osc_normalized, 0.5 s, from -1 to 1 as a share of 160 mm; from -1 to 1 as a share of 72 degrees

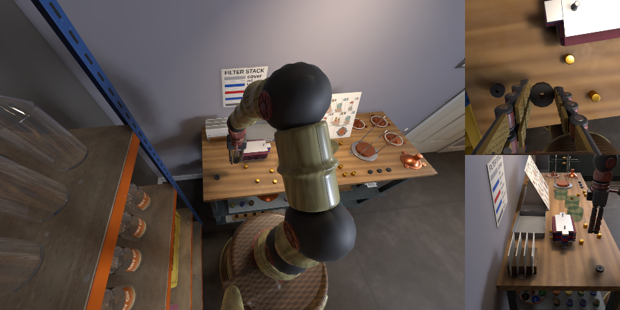R 498 -17 150, 0 0 -100, -33 -94 0, 33. Base. Camera 44 167 924, 52 -19 -83, -34 -94 0

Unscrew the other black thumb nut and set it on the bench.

[-0.064, 0.213, -0.459, -0.005, -0.001, -0.146, 0.60, 0.000, 0.000, 0.000]
